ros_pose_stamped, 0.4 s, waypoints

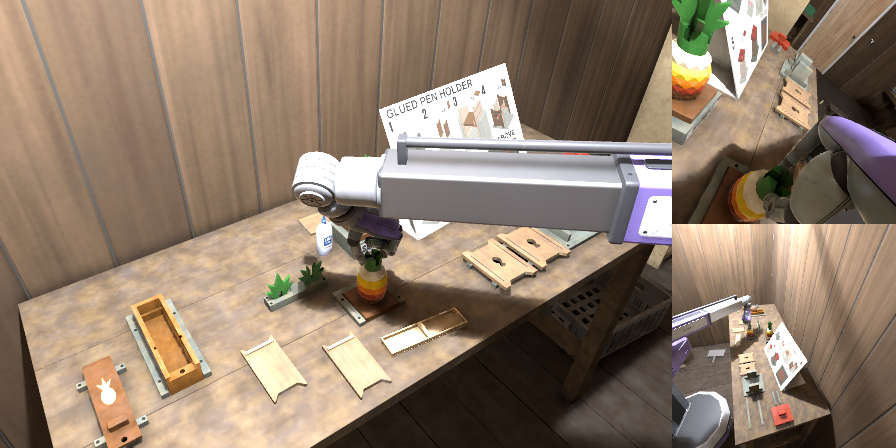R 466 544 124, 0 0 -100, 9 -100 0, 9, tips 14 26 122, 15 67 123, 7 32 70, -8 29 64, -17 31 57. Base. Camera -199 818 756, 75 -23 -62, -29 -96 -1
pose: {position: {x: 0.4658, y: 0.5444, z: 0.1241}, orientation: {x: -0.999, y: -0.044, z: 0.000, w: 0.002}}
gripper: {position: 0.0091}
thumb: {thumb_x: 0.0144, thumb_y: 0.0256, thumb_z: 0.1219}
index: {index_x: 0.0153, index_y: 0.0672, index_z: 0.1229}
middle: {middle_x: 0.0071, middle_y: 0.0320, middle_z: 0.0697}
ring: {ring_x: -0.0078, ring_y: 0.0290, ring_z: 0.0645}
little: {little_x: -0.0171, little_y: 0.0310, little_z: 0.0566}
base: {forward: 0.0000, left: 0.0000, turn_left: 0.000}

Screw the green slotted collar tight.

pose: {position: {x: 0.4657, y: 0.5438, z: 0.1242}, orientation: {x: -0.994, y: -0.105, z: 0.000, w: 0.001}}
gripper: {position: 0.0113}
thumb: {thumb_x: 0.0144, thumb_y: 0.0237, thumb_z: 0.1214}
index: {index_x: 0.0148, index_y: 0.0699, index_z: 0.1230}
middle: {middle_x: 0.0070, middle_y: 0.0320, middle_z: 0.0700}
ring: {ring_x: -0.0079, ring_y: 0.0283, ring_z: 0.0647}
little: {little_x: -0.0158, little_y: 0.0309, little_z: 0.0565}
